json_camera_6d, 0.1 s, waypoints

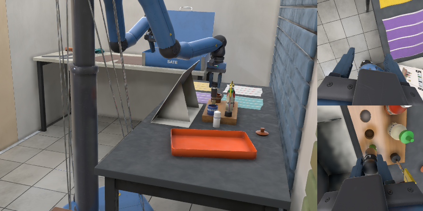R 292 -105 1759, -5 96 29, 96 13 -25, 31. L -5 -348 2145, 19 83 53, 75 22 -62, 68. Base. Camera 568, 4 -96 -29
{"right": {"position": [0.292, -0.105, 1.759], "rotation": [0.279, -0.261, 0.924, 0.959, 0.126, -0.253], "gripper": 0.031}, "left": {"position": [-0.005, -0.348, 2.145], "rotation": [0.630, -0.515, 0.581, 0.753, 0.222, -0.620], "gripper": 0.068}, "base": [0.000, 0.000, 0.000]}

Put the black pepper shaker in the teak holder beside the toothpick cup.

{"right": {"position": [0.300, -0.094, 1.790], "rotation": [0.277, -0.266, 0.923, 0.960, 0.125, -0.252], "gripper": 0.026}, "left": {"position": [-0.005, -0.348, 2.145], "rotation": [0.630, -0.515, 0.581, 0.753, 0.221, -0.620], "gripper": 0.068}, "base": [0.000, -0.001, 0.000]}
